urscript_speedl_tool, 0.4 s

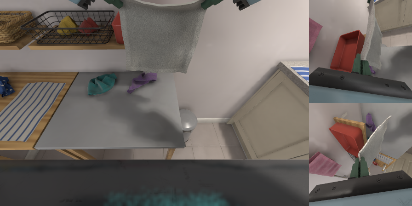R 146 89 428, -61 60 51, 2 66 -75, 3. L -102 86 426, 62 59 52, 0 66 -75, 3. Base. Head 0 52. Camera 581, 0 79 62, 100 0 0

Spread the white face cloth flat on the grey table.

speedl(in_tool([0.071, 0.084, 0.106, -0.07, 0.00, 0.05]), a=5) # right
rq_move(255) # right
speedl(in_tool([-0.084, 0.082, 0.095, -0.07, 0.00, -0.07]), a=5) # left
rq_move(251) # left
set_base([0.000, 0.000, 0.000])
set_head([0.00, 0.00])
